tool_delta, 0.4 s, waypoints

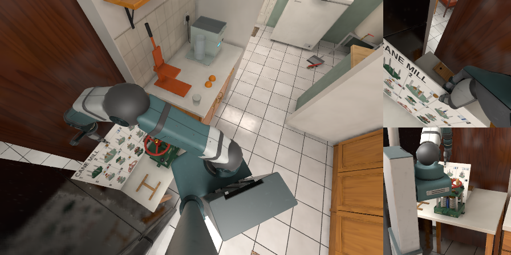R -477 661 239, 33 92 -22, -84 39 39, 0, tips 16 40 124, 23 52 125, 8 52 125. Base. Camera 929, 0 90 44, 100 0 0

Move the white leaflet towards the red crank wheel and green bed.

R500458492486504498500t503523490i497489495m498489494 B500500500
